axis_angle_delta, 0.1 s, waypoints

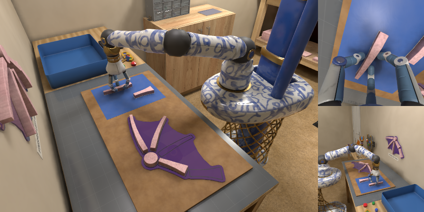R 589 -195 34, 0 0 -100, -17 99 0, 34, tips 0 -25 147, 21 13 147, -22 13 147. Camera 631 689 624, -20 -73 -65, -95 30 -4

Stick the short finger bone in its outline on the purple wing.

position: 0.0 0.0 0.1; gripper: 2.6; thumb: 0.0 0.6 0.0; index: -0.3 -0.2 0.1; middle: 0.3 -0.2 0.1
